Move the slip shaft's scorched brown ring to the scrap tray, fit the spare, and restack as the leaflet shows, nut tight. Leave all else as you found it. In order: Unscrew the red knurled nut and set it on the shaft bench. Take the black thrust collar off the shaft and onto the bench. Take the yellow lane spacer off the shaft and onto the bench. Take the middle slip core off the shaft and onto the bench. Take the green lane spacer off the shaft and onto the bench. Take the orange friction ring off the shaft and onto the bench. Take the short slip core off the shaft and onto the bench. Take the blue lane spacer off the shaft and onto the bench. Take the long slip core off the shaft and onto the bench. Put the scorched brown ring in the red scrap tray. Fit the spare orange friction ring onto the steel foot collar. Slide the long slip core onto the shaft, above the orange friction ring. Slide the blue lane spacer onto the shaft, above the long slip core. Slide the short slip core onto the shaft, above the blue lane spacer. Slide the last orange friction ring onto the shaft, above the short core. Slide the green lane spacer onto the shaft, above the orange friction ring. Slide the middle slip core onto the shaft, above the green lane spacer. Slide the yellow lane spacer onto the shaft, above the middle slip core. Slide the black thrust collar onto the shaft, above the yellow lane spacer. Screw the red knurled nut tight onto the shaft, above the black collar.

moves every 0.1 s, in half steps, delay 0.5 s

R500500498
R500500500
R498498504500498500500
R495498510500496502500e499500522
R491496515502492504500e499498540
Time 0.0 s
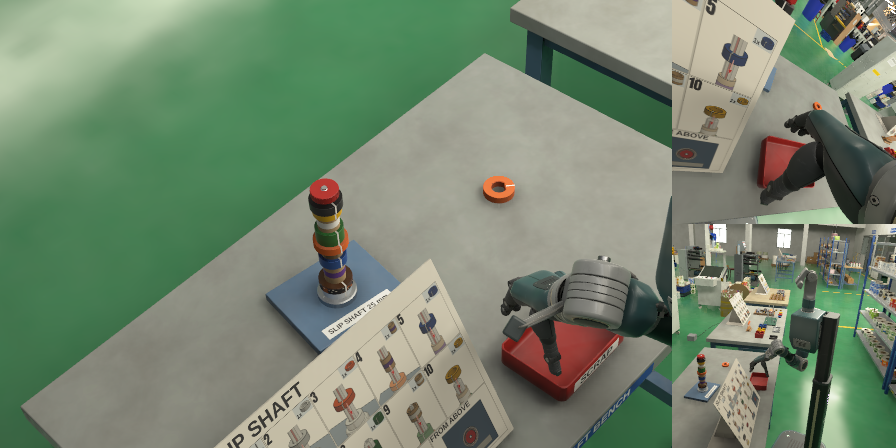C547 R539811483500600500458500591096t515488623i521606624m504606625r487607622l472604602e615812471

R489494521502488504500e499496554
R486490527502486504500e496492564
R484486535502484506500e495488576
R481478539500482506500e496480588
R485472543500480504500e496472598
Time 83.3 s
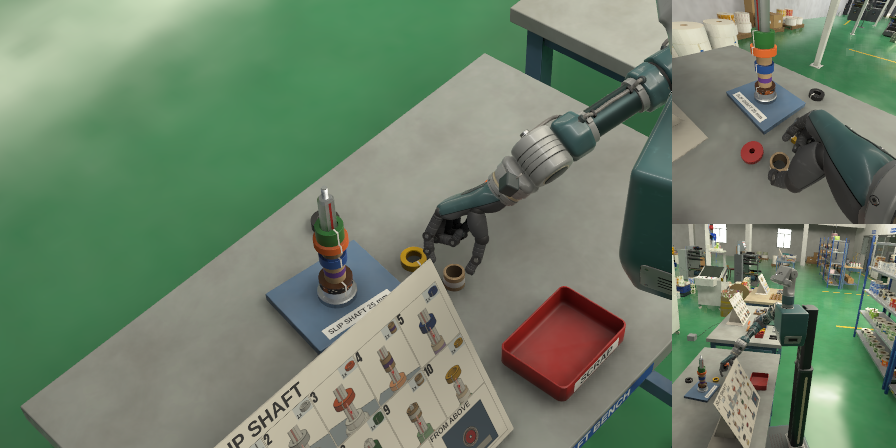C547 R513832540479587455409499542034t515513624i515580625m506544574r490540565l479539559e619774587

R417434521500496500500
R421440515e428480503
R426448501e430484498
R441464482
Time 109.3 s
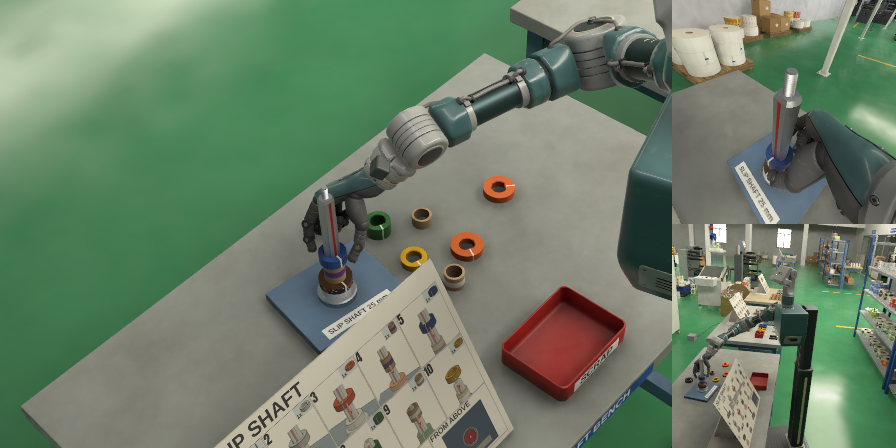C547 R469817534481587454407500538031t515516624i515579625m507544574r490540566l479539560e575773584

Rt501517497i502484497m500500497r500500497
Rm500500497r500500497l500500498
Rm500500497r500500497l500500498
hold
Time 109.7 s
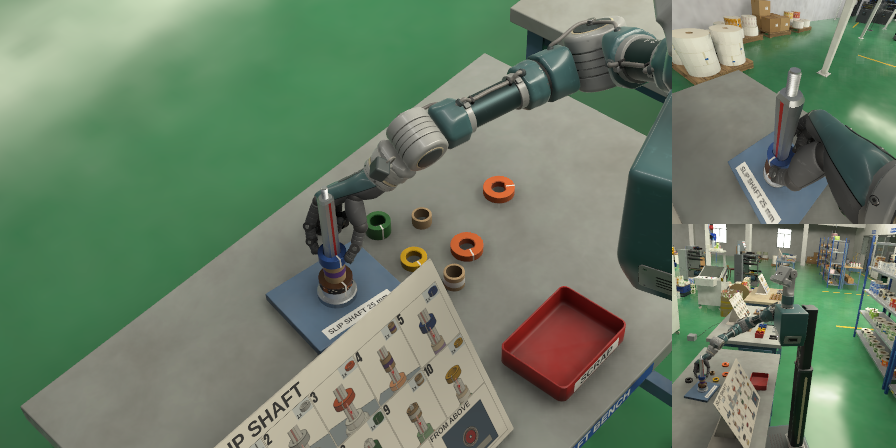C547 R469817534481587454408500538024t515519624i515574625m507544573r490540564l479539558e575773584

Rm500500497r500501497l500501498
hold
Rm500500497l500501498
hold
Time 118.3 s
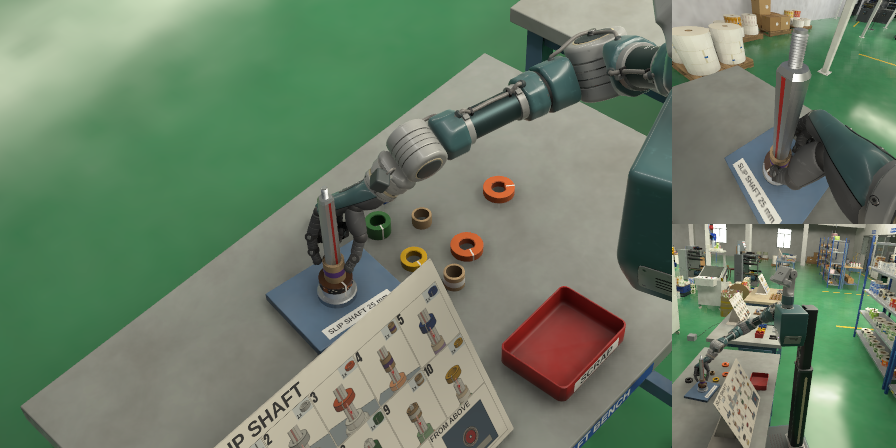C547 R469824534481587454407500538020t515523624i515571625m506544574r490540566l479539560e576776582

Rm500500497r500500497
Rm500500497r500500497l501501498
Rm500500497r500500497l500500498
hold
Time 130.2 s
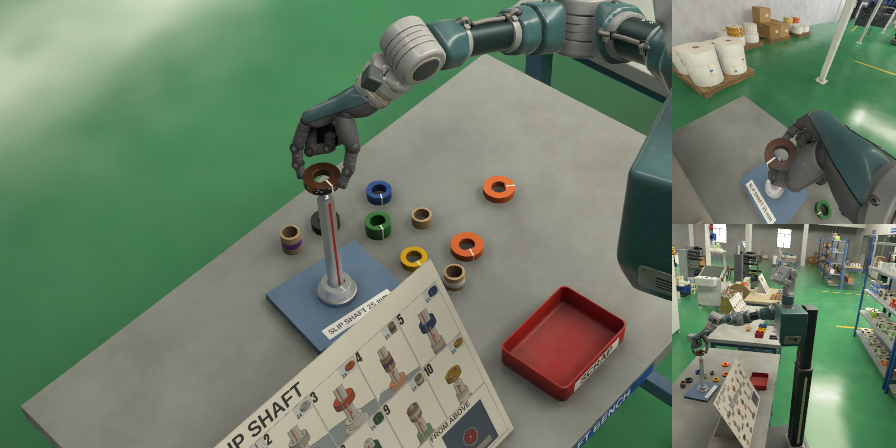C547 R469776534481587454407500538031t515515624i515578625m507545563r490543556l478542551e569761588

R566510472506472498500
R574516469508468499500
R576526467508466501500
R574532467508464503500
R572540467508464503500
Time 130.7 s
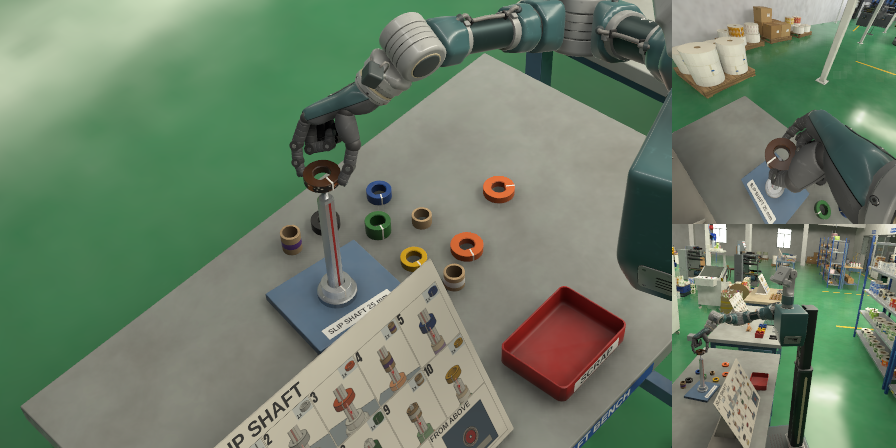C547 R470776533483587454406500535031t514516624i515578625m507545563r490543556l478542551e569760589

R570542468508464504500e549500511
R570546468508464504500
R572546469508464503500
R572546467508466503500
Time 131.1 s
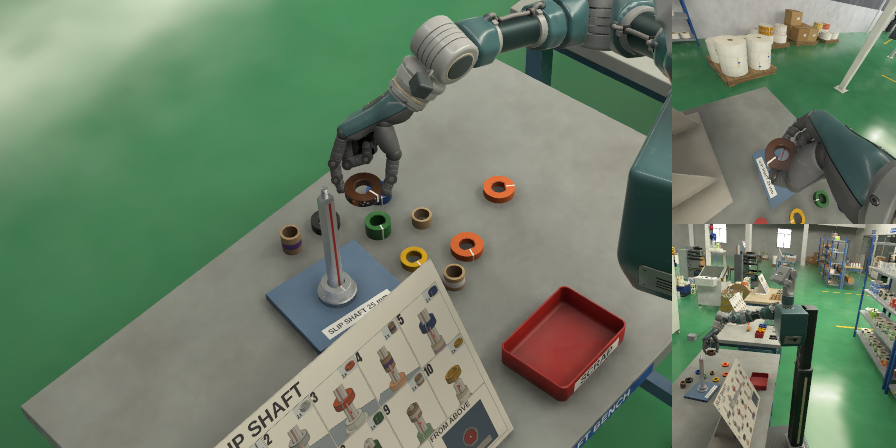C547 R485779528492589456401498514031t514516624i515578625m507545563r490543556l478542551e578760592

R570546466506466502500
R572546469508464503500
R572546469508464504500
R572546469508464504500
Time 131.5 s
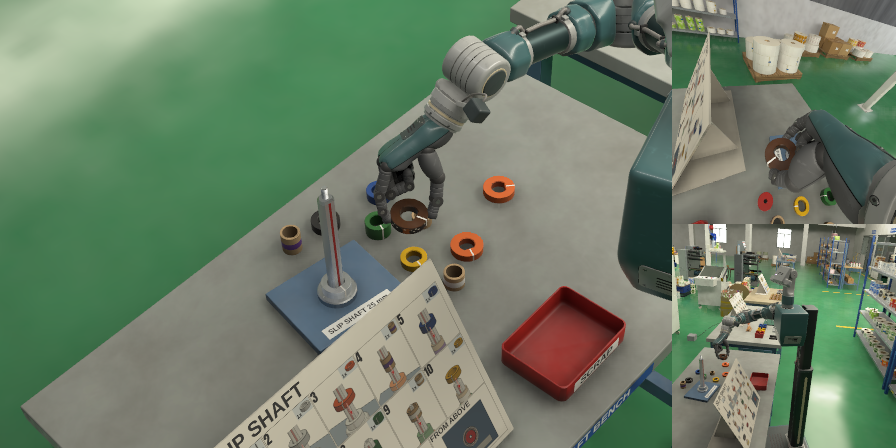C547 R501788522501592461401495487031t514516624i515578625m507545563r490543556l478542551e589761594

R570546466508466503500
R570546466508466503500
R572548467508464504500
R572546469508464504500
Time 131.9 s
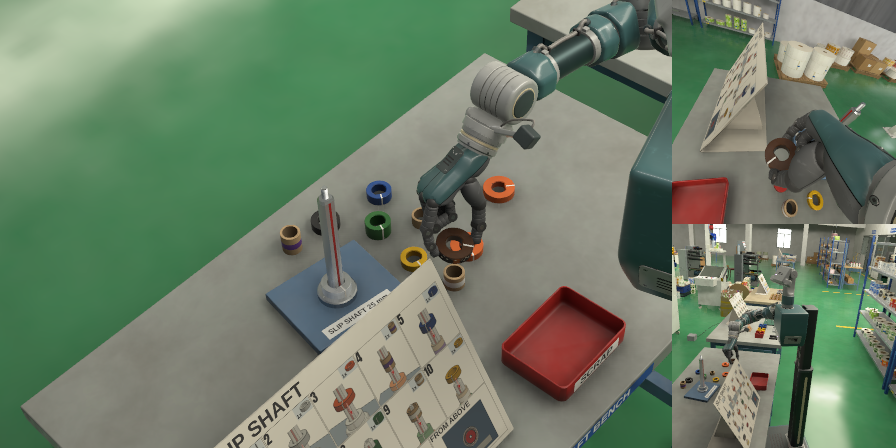C547 R516798516508594467408495462031t514516624i515578625m507545563r490543556l478542551e597763595

R572546469508466503500
R572546467508466503500
R570546468508466503500
R560538474508470503500e506508494
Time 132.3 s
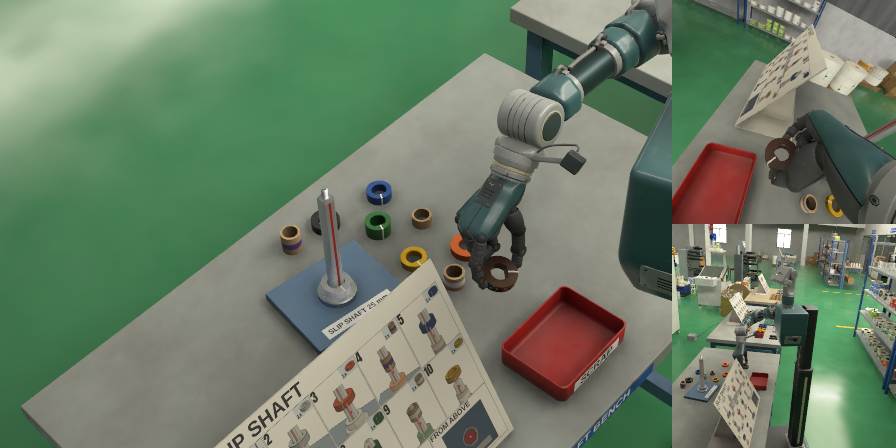C547 R532809510513596476421495439031t514516624i515578625m507545563r490543556l478542551e602764594

R545528479506478502500e504504496
R525514486502488502500e504502498
hold
hold
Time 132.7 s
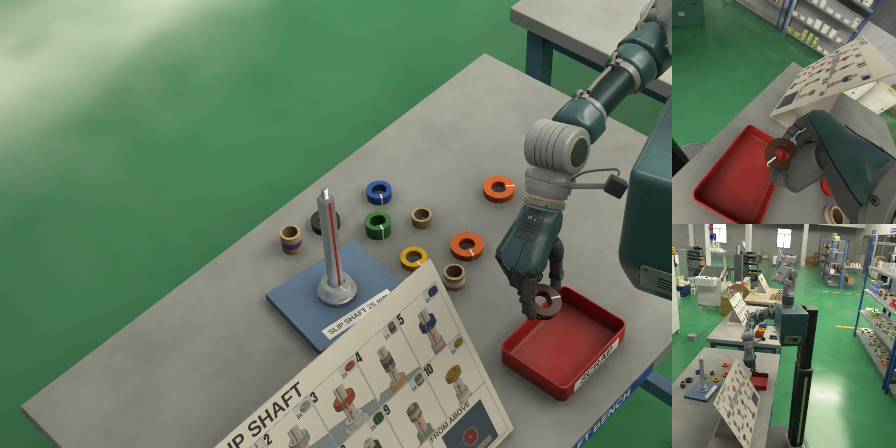C547 R547819504515598485439497421031t514516624i515578625m507545563r490543556l478542551e606767592

hold
R496530502
R492562503
R494570502
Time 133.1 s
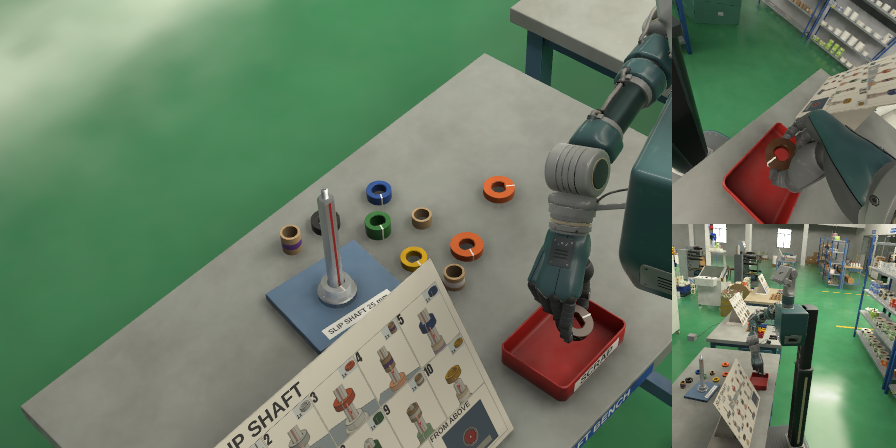C547 R557825500515598491453500412031t514516624i515578625m507545563r490543556l478542551e607769591

R498560500t501514498i502487498
R500546498t500505500i501495500
R502532498t500499500i500501500
R502516496t500499500
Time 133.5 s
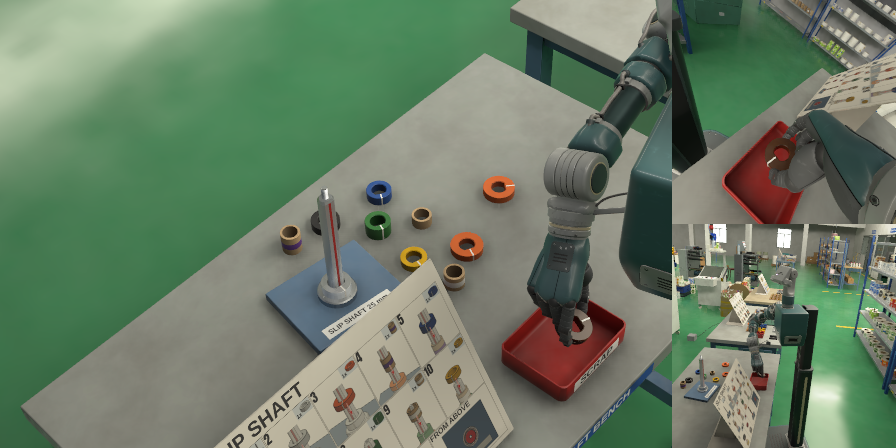C547 R556830501515598491453500412031t514516624i515578625m507545563r490543556l478542551e607770591

R500504498t500498500i499502500
Rt500498500i500502500
Rt500494500i500505500m500499502r500499501l500499501
Rt500493500m500499505r500500503l500500503
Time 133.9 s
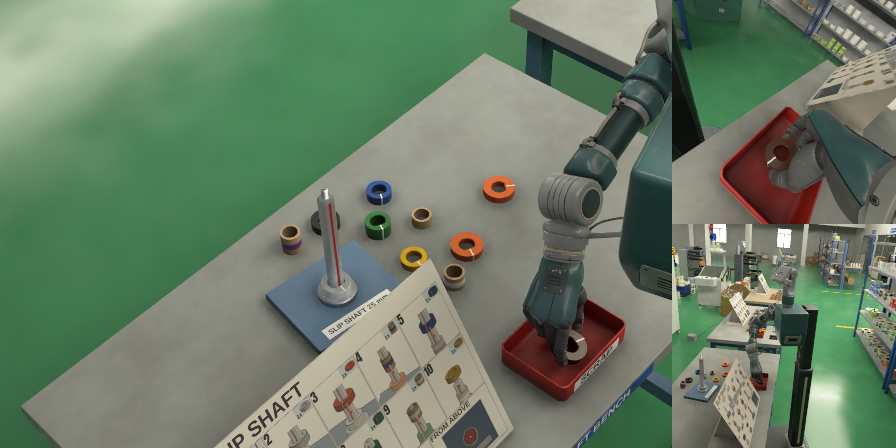C547 R556841501515598491453499412032t514515624i515579625m507545563r490543556l478542551e607774589

Rt501493500m500498507r500498505l500499504
R500488498m500499507r500499503l501498506
R500460498m500500506r500497504l501498503
R496438500500502500500t500499500i500502500r500498504l500500502
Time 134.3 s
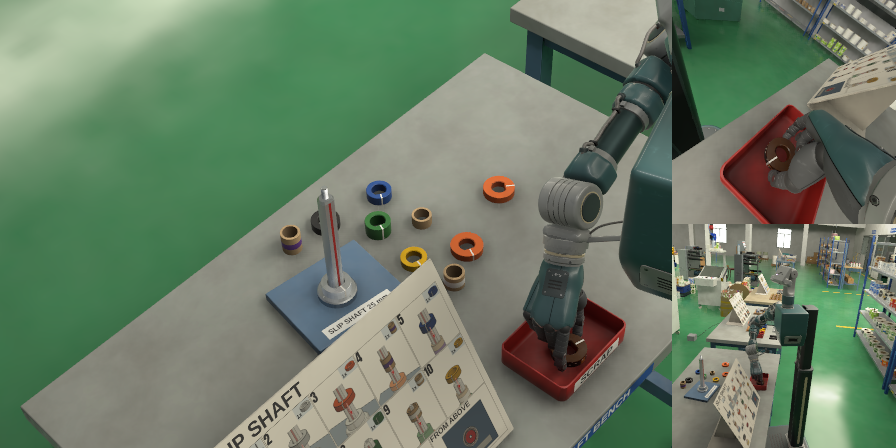C547 R556843501515598491453500412035t514513624i515582625m507545563r490543556l478542551e607775588

R490438505500504498500l500500502
R473452520498510496500r500500502
R445472541496518496500t500501500
R424488557494526494500r500501501
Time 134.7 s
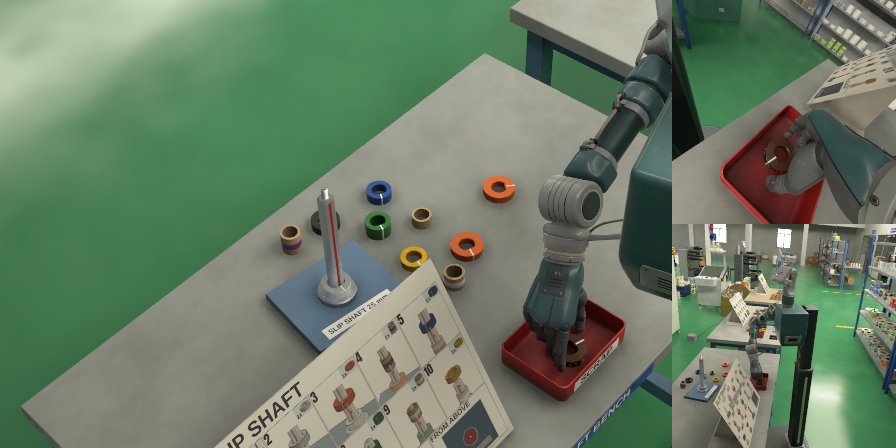C547 R556841501515598491453499412043t515506624i515586625m507543571r490541561l478540557e607774588

R416494567495530492500l501499501
R413496571495532492500
R415498573495534492500e485484509
R427498580493534492500
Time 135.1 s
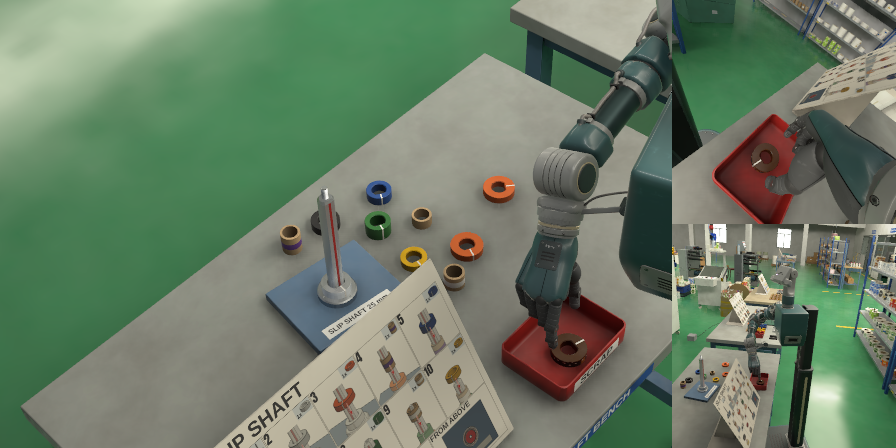C547 R553830503516598490450499413045t515505624i515587625m507543574r490539565l478540559e607770591

R448500591492536494500
R476504599490536495500
R505508605490534495500
R523510608490534495500
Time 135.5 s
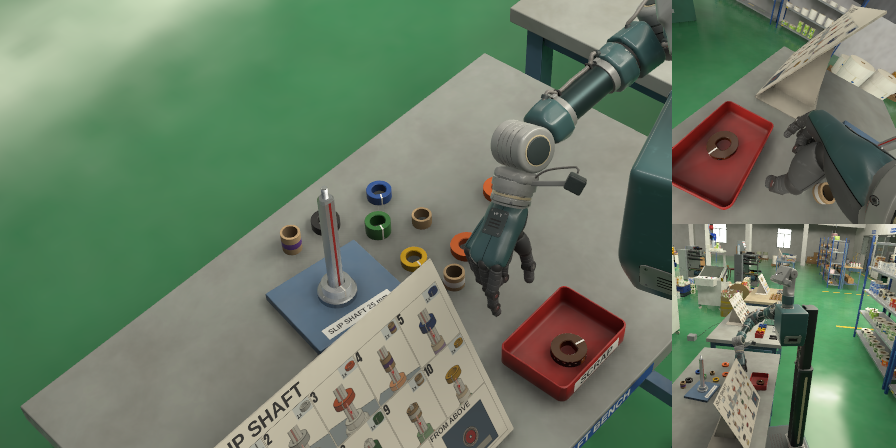C547 R533828519519596481431499428045t515506624i515587625m507543574r490540566l479539560e604766593

R533512606492534497500
R535512604492532497500
R537510605490530497500
R537510607490532497500
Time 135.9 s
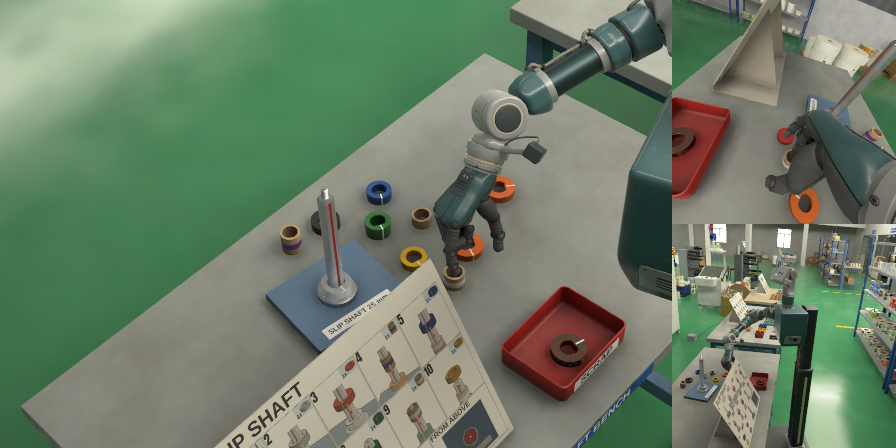C547 R524828536518594471416499446045t515506624i515587625m507543574r490540566l479539560e607762595

R537512607490532495500
R534512598492530496500e524480498
R529508580492524497500e514486499
R521504555496516498500
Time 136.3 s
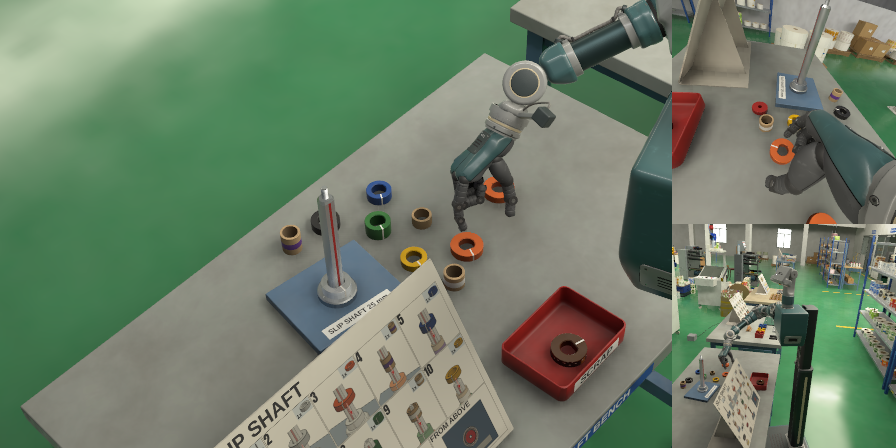C547 R531830561511591460405498470045t515506624i515587625m507543574r490540566l479539560e620755595

R510502525498508498500
hold
hold
R496520496
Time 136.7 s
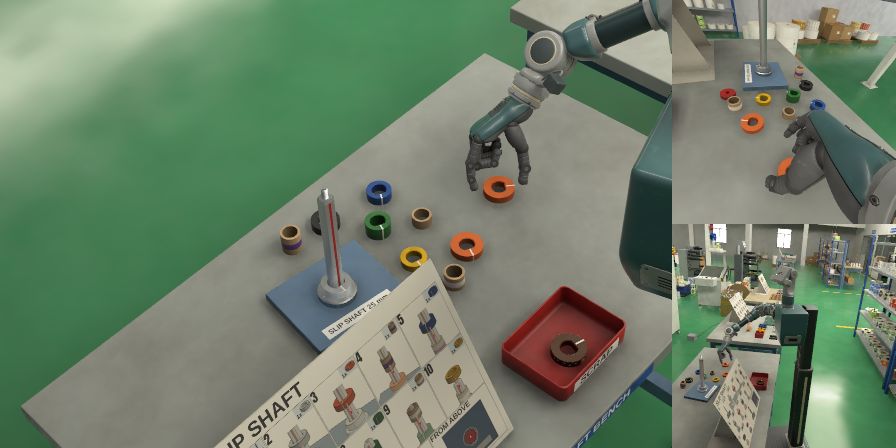C547 R538832583503587452400499493045t515506624i515587625m507543574r490540566l479539560e628751595

R494540496
R494546494
R498538496t500502500i501497500
R500524496t500508500i501492500
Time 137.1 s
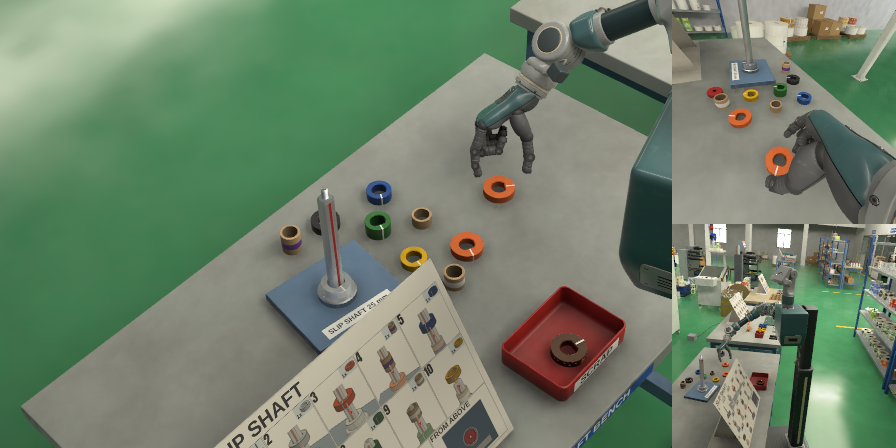C547 R539833589501586450400500498045t515506624i515587625m507543574r490540566l479539560e629750595

R500510498t500512500i500488500
Rt500511500i500494500
Rt500498500i500499500
Rt500503499i500494499l500500499
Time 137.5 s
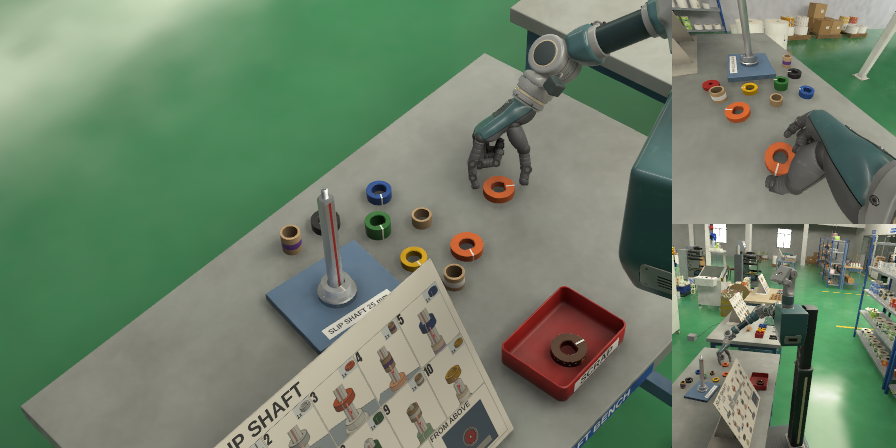C547 R538840588501586450400500498045t515506624i515587625m507543574r490540566l479539560e626754594

Rt500510499i501486498m500500497r500500497l500500497
Rt501517498i502483497
Rm500500497r500500497l501500497
Rt501519497i501483497m500500497r500500497l501501497
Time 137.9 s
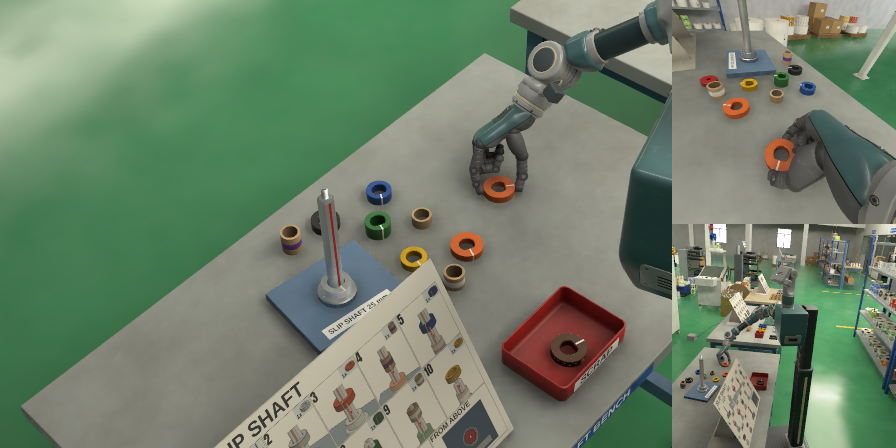C547 R538843588501587450400500498032t515514625i515580625m507543574r490540566l479539560e625757594

Ri501483497m500500497r500500497
Rm500500497r500500497l500500498
Ri502482497m500500497r500500497l500500498
hold
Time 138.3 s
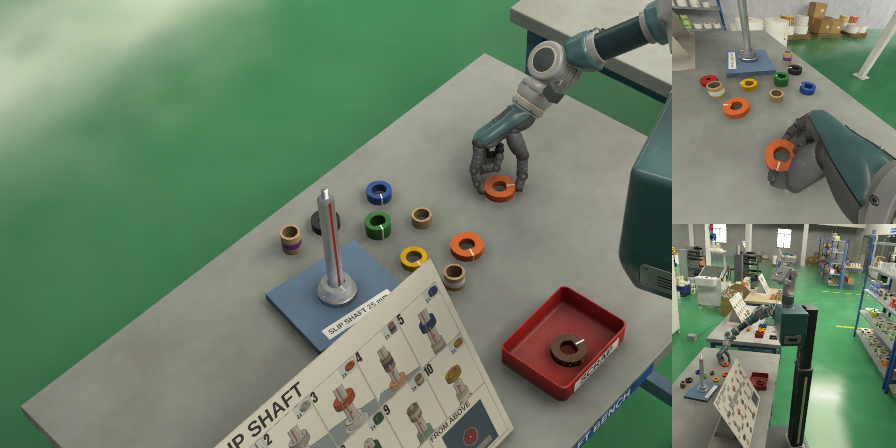C547 R538843589501587450400500498031t515514624i515576625m507543571r490540563l479539557e625757594

Rm500500497r500501498l500501498
R500496498
R500486498
R500470496m500501499r499501499l500501499
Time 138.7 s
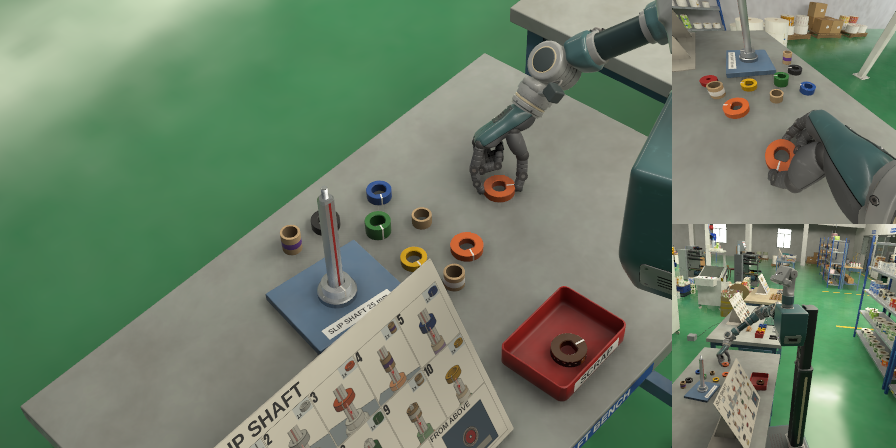C547 R538843589501587450400500498031t515515624i515577625m507544567r491540560l479540554e625757594

R493442490500502500500
R481418483500508500500
R462414468500518500500m500501499r500502499
R447422455500528500500
R441434448500530500500
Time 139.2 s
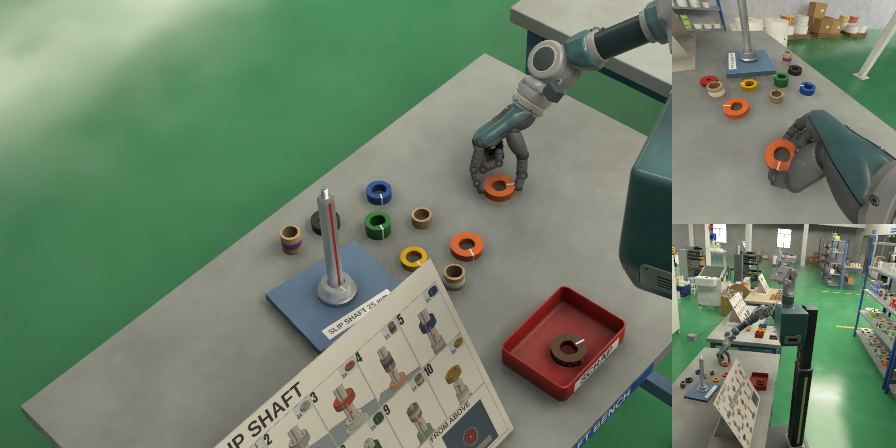C547 R538843589501587450400500498031t515515624i515577625m507544564r491541557l479540552e626756594

R441440448500530500500
R441442448498528500500
R441442448498528500500
R441442448500528500500
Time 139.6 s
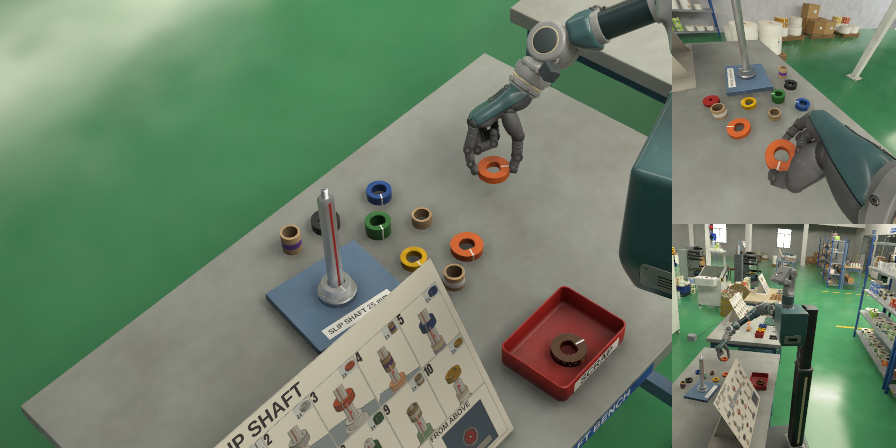C547 R534827585498587450400500504031t515515624i515577625m507545563r490542556l478541551e629748595

R437438444500530500500
R434436442500534500500
R430434441502536500500
R430432441502536500500
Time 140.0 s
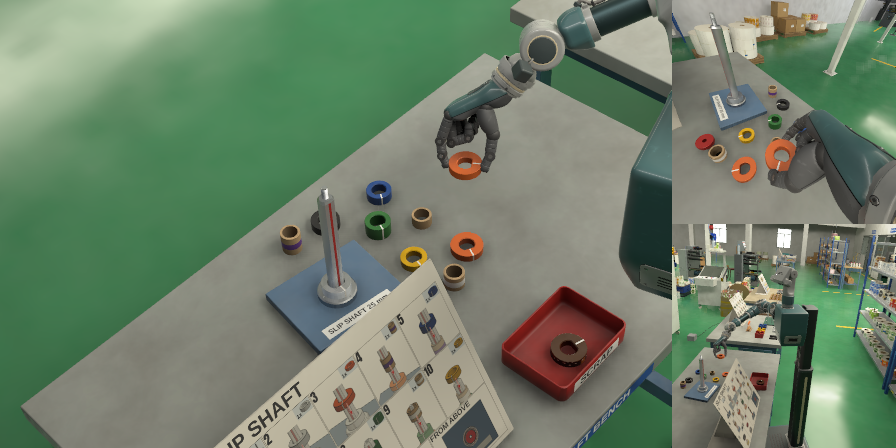C547 R521814575488587452403500525032t515515624i515577625m507545562r490543556l478541551e627745596

R430430441500534502500
R430432439500534500500
R432434440500534500500
R436436442502532500500
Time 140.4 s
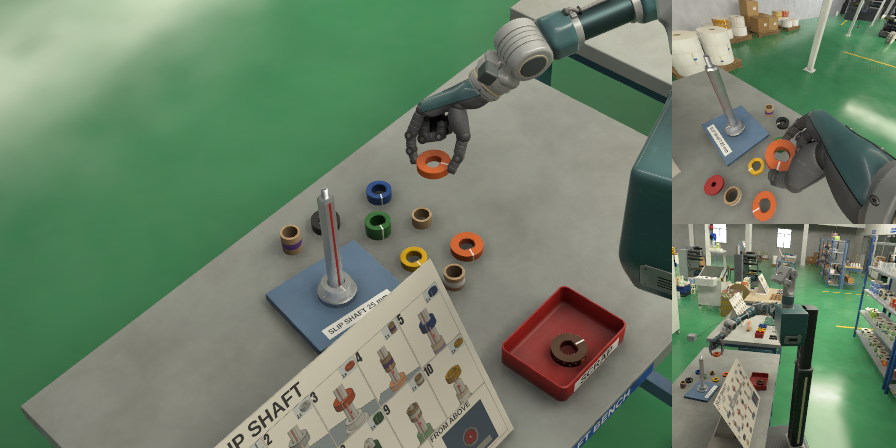C547 R508802564478587455411501546032t515515624i515577625m507545562r490543556l478541551e619749597

R447448453502526500500
R460462463500518500500
R481480481500510498500
hold
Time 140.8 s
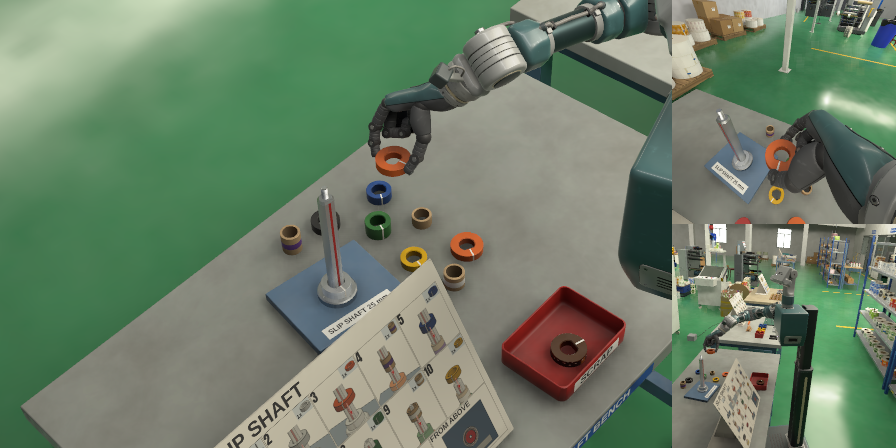C547 R492787552466586463426500567032t515515624i515577625m507545562r490543556l478541551e597759596

hold
Rt500518497
R493500490
R472500474
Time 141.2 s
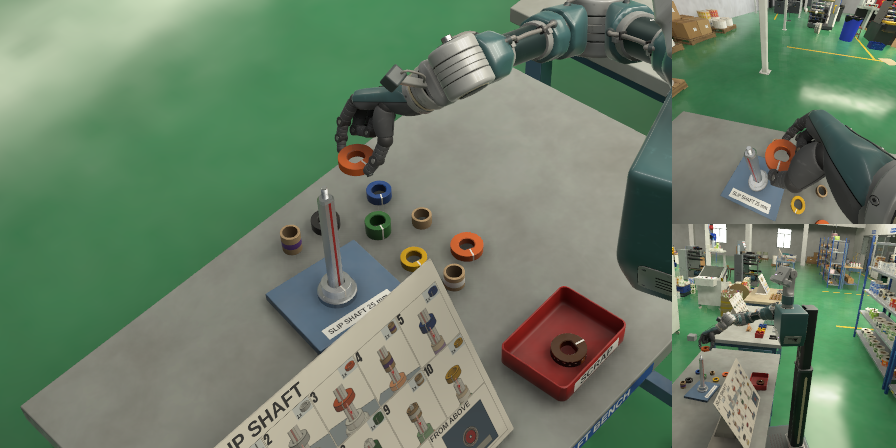C547 R481777543460586469439500579032t515515624i515577625m507545562r490543556l478541551e573762589

R454502461
R451510457500498500500e452502473
R462520466
R481534481
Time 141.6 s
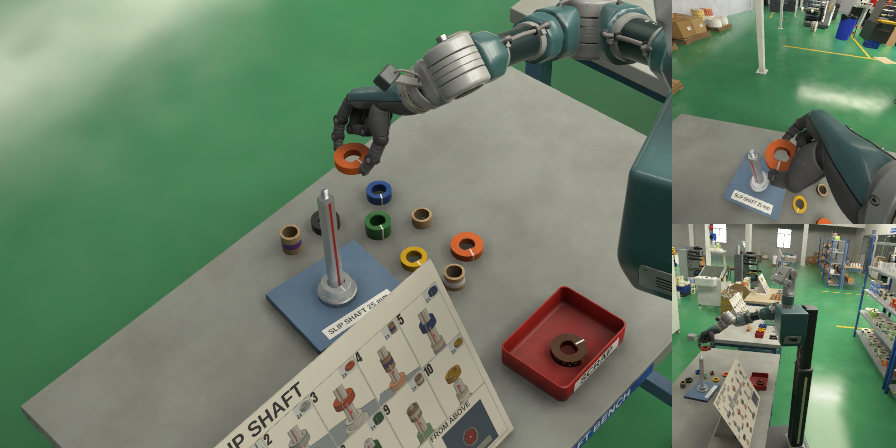C547 R480775542460587470441500581032t515515624i515577625m507545562r490543556l478541551e571762589

R496546494
R502544498
R502546498
R500562496
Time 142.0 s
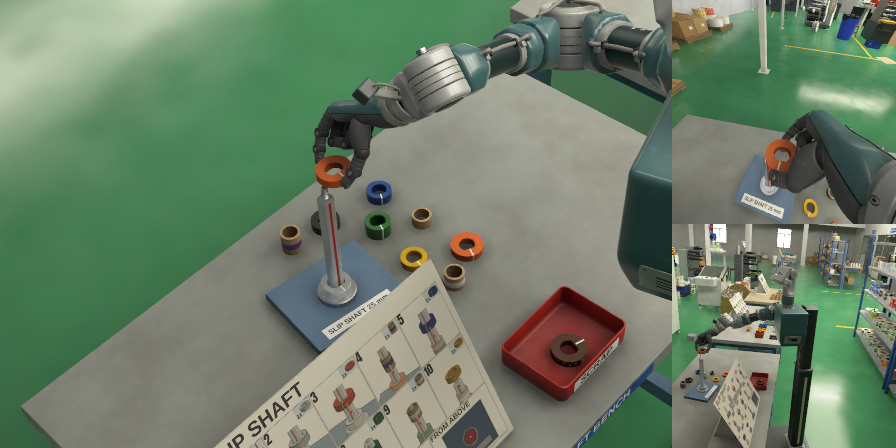C547 R471776536460587470441501580031t514515624i515577625m507545562r490543556l478541551e562763584

R502582498e522532493
R502592498e524532494
R502596498e523534489
R502598496e523536485
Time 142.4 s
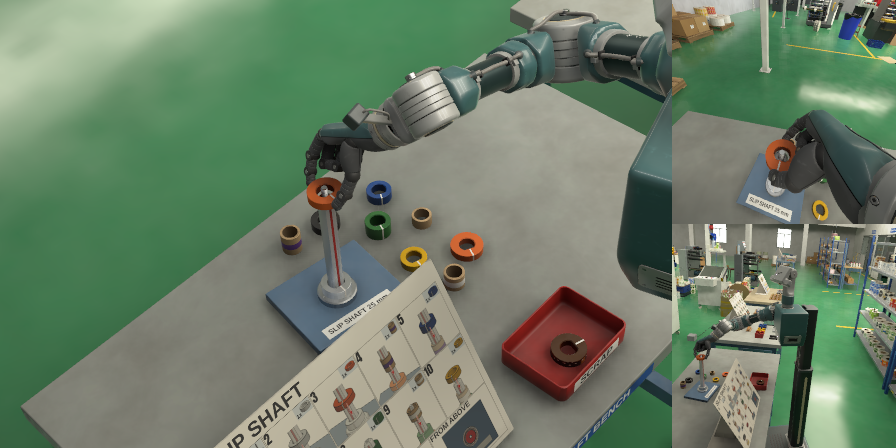C547 R469785534460587470440500580031t514515624i515577625m507545562r490543556l478541551e562767581

R502598496e521536483
R502596496e517534481
R502586498t501511499i502488499e515532481
R502564496t500503500i500497500e511522487
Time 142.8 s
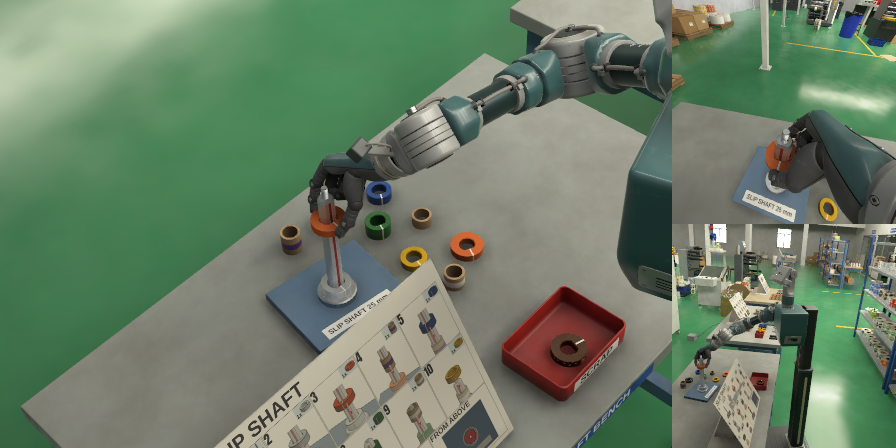C547 R469798534460587470440500580031t514515624i515577625m507545562r490543556l478541551e566773580

R502540496t500499500i500501500
Rt500499500
R500504498t500498500i500501500
Rt500497500i500502500
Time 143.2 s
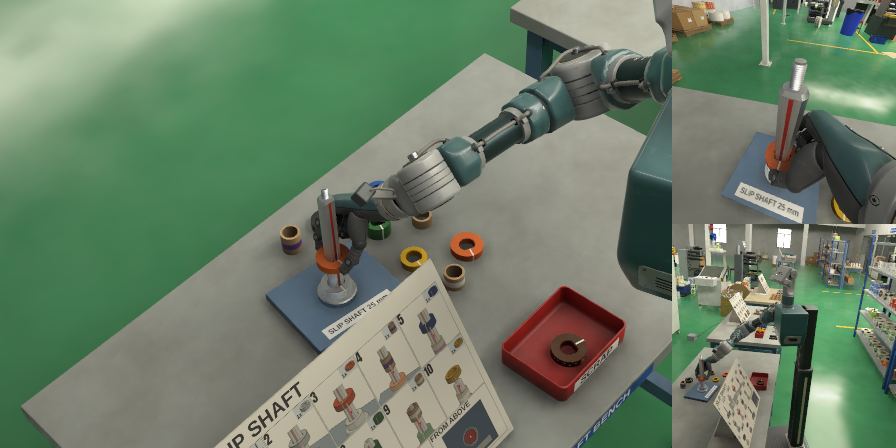C547 R469822534460587470440500580031t514515624i515577625m507545562r490543556l478541551e571781576

Rt500493500i500507500m500499503r500499502l500499501
Rt500493500i500508500m500499506r500497503l501497503
Rr500499505l500498505
Rt500498500i500502500m500500506r500499503
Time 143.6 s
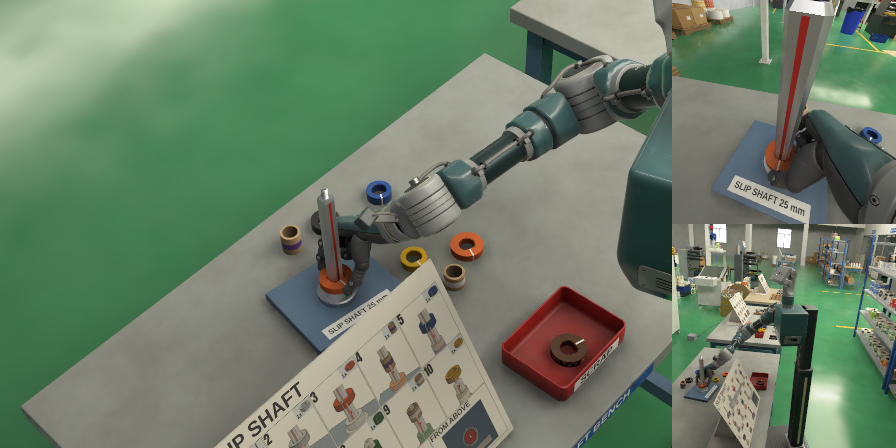C547 R469832534460587470440500580034t515513624i515580625m507545562r490543556l478541551e572784574

R508496503m500500505r500500502l500500502
R529492518m500499505r500500502l501500502
R544488533t500504500i500497500r500499505l501500504
R542486541500498500500t500510500i500491500
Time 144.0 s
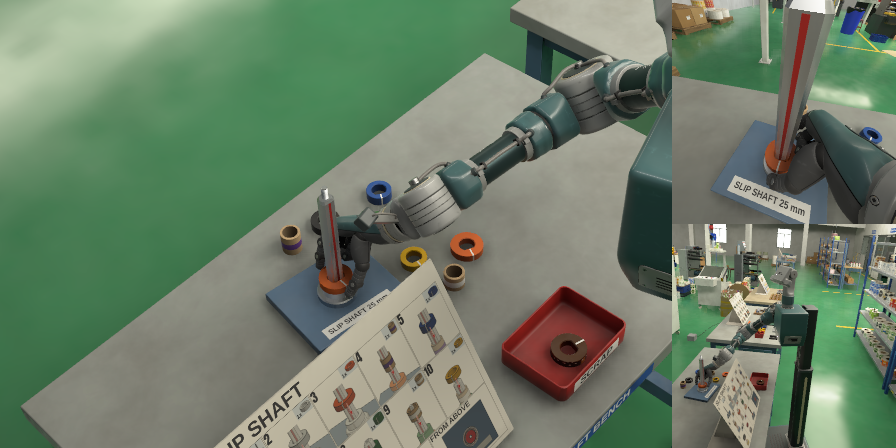C547 R469832534460587470440500580043t515507624i515586626m507544566r490542558l478540552e572784574

R521486541500494500500t500503500i500498500
R489490541500484500500i500500499e510466531
R461494546500474500500t500503500i500497500e488456527
R437494552500468500500i500495500e469452522
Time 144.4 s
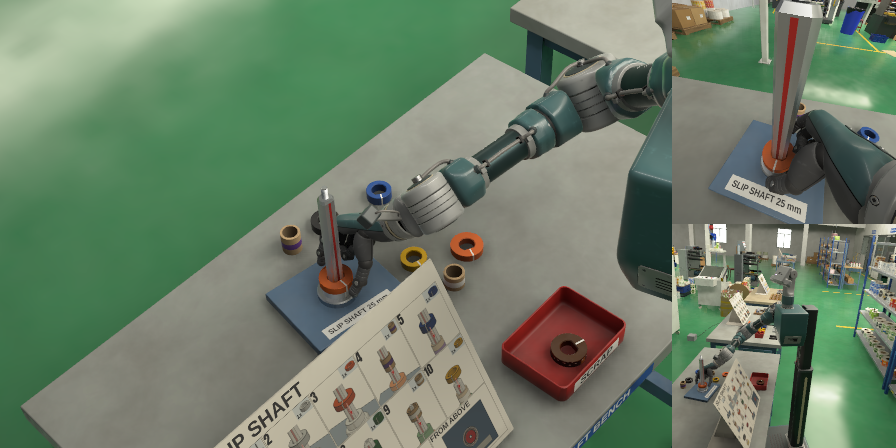C547 R470831534460587470440500580046t515505624i515588626m507544572r490541561l478539556e574784576

R422492557500466500500i500495500e451448515
R416492557500464500500t501503500i501496500e435444508
R418490555500466502500t500499500i500499500e428440501
R433490546502472502500t500501500i500498500e434448494
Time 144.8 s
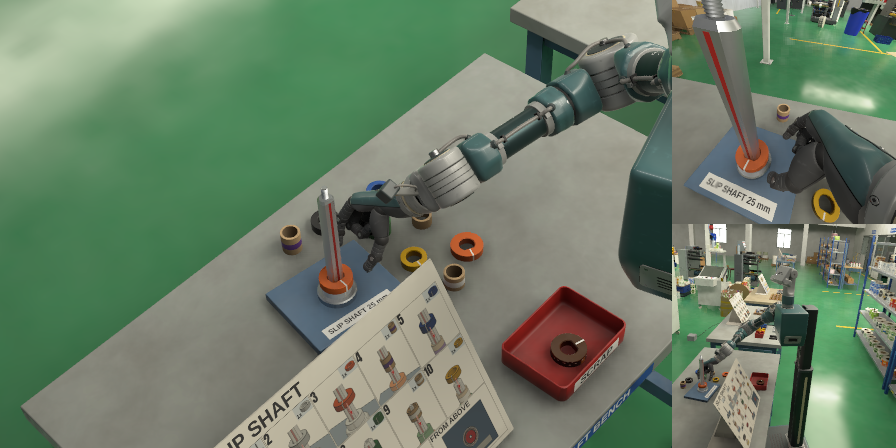C547 R476829544462587468436500577038t515510624i515584625m507543574r490540566l479539560e581779582

R452490535502480502500i500501500
R475492516i500501500
hold
hold
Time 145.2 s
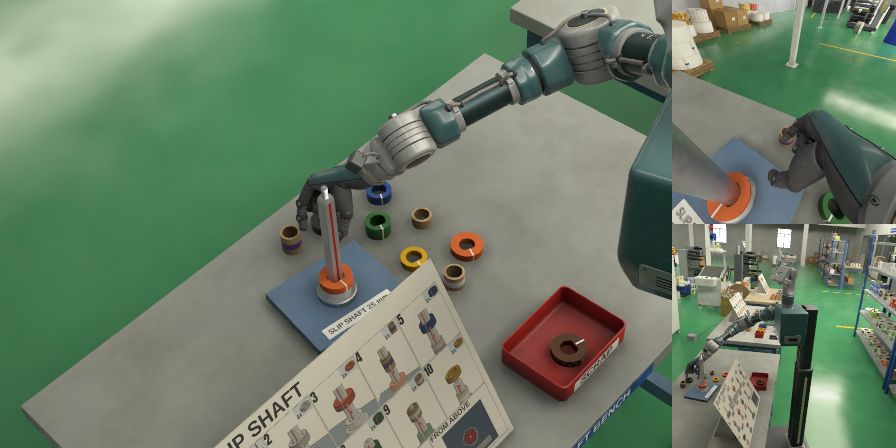C547 R461828556472587459419501559031t515515624i515578625m507543574r490540566l479539560e572768586

hold
hold
hold
R502500496
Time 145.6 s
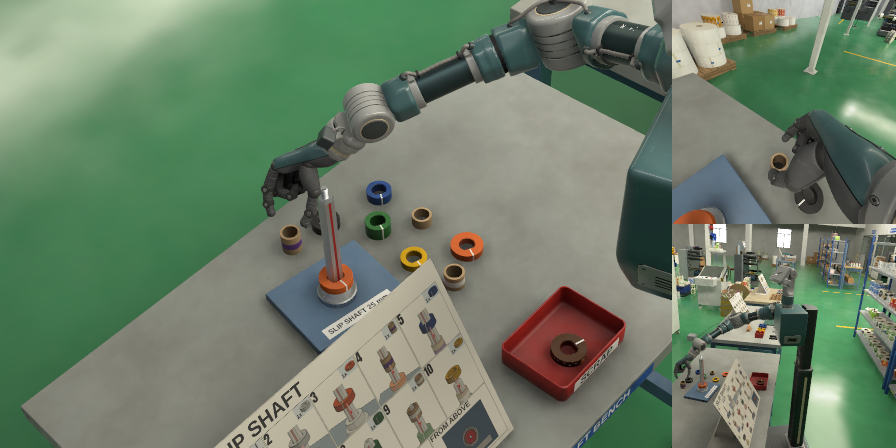C547 R450826563477586455411500546030t515515624i515577625m507543574r490540566l479539560e561760584

R502500496500498500500
hold
hold
R502516496
R502532496
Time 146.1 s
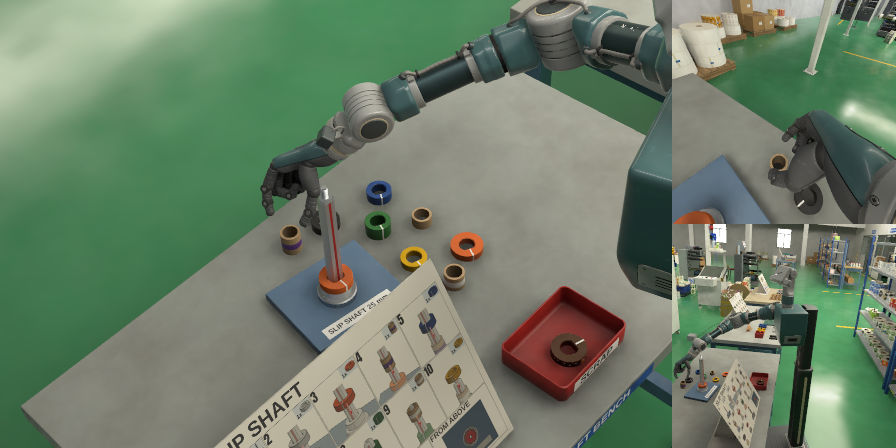C547 R450826563477587455411500546030t515515624i515578625m507543574r490540566l479539560e561760584

R500542496
R500540496
R502536498
R502528496t500503500i500498500
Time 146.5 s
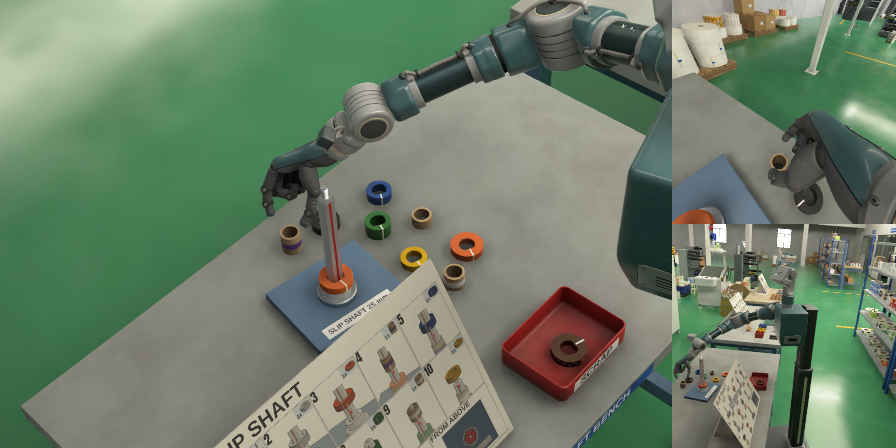C547 R450827563477586455411500545030t515515624i515578625m507543574r490540566l479539560e561760584

R500516498t500508500i500492500
R502508496t500512500i500488500
Rt500511500i500489500
R502498496t500503499i500497499l500500499
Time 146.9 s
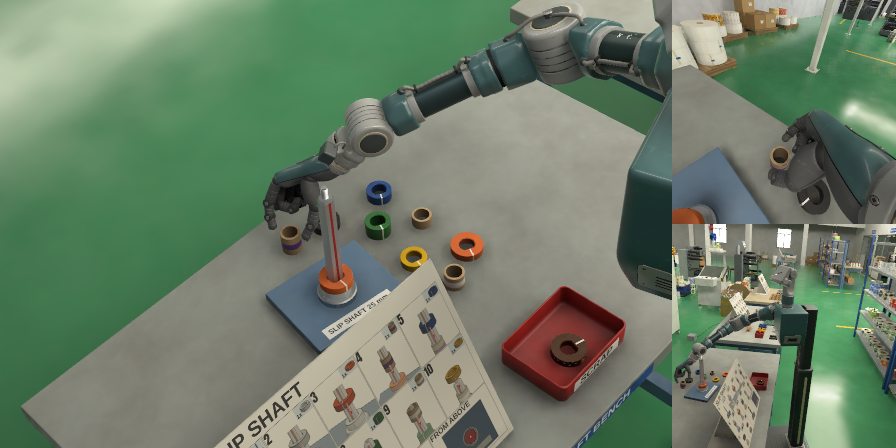C547 R450836563478586455411500545030t515515624i515578625m507543574r490540566l479539560e560764581

Rt501508498i501491498m500500498r500501498l500500498
Rt501514496i502485496m500500497r500500497l501500497
Rt501515496i502485496m500500497r500500497
Rt501518495i502483495m500500497r500500497l501501497
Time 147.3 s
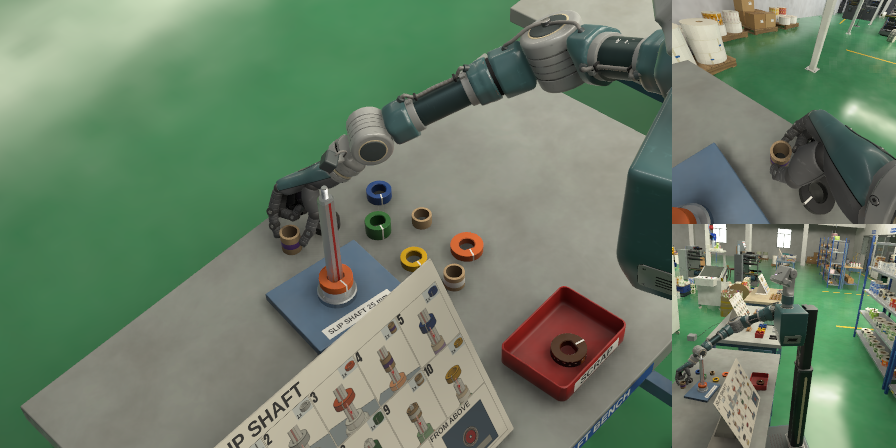C547 R450839563477586455411500545018t515524625i515570626m507543574r490540566l479539560e559766579

Rt501517496m500500497r500500497
Rm500500497r500500497l500500498
Rm500500497r500500497l500500498
hold
